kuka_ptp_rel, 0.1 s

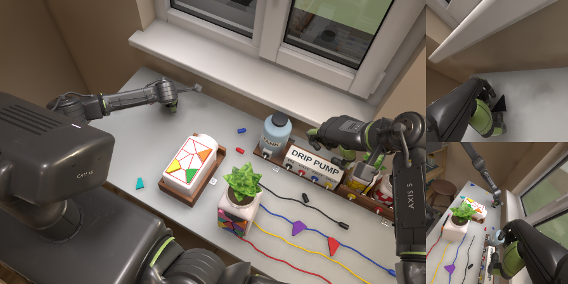R joints 133 74 -121 96 -49 76 128, 423 -338 365, 0 1 -100, 33 94 1, 17, tips 17 24 107, 17 70 108, 6 44 74, -10 40 66, -21 39 59. L joints 53 23 -69 66 19 -75 86, 607 211 14, 0 0 -100, -78 -62 0, 21, tips 16 -22 107, 17 -72 108, 6 -43 74, -10 -41 66, -21 -39 59. Torso joints 447. Base. Camera -13 -288 1032, 45 24 -86, 46 -89 0

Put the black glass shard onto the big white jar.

R: GRIP(17.8)
L: PTP_REL {A1 -0.15, A2 -0.13, A3 -0.04, A4 -0.22, A5 -0.15, A6 0.19, A7 0.11}
L: GRIP(20.2)
